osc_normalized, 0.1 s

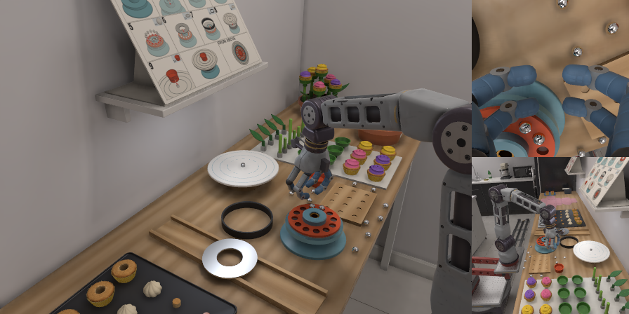R 726 -219 64, 10 -4 -99, -42 -91 -1, 22, tips 19 -20 131, 18 19 130, -18 20 130, -18 -20 131. Camera 412 624 652, 48 -74 -47, -84 -54 -2

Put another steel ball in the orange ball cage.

[0.041, -0.080, -0.055, -0.027, -0.059, 0.066, 0.65, 0.000, 0.000, 0.000, 0.000, 0.000, 0.000, 0.000, 0.000, 0.000, 0.000, 0.000, 0.000]
